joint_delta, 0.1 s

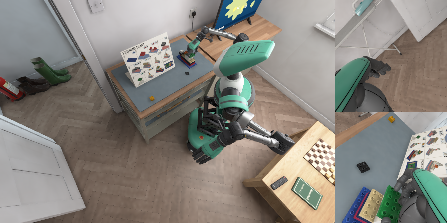R joints 113 119 -86 128 117 -71 -40, 353 -382 110, 1 2 -100, 69 73 2, 34, tips 16 13 110, 15 80 110, 6 44 74, -9 40 66, -22 39 59. L joints 95 145 -43 131 104 -83 33, 244 500 265, 0 1 -100, -77 -64 0, 96, tips 15 12 123, 21 -106 124, 4 -106 125, -13 -107 122, -28 -104 102. Torso joints 147. Base. Camera 436 716 1054, 4 -46 -88, -99 -16 4

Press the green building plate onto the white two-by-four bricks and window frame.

R498501498502497500500484t500504500i501496499m500500499r500500500l500500500 L500500501500500500500500 B500500500
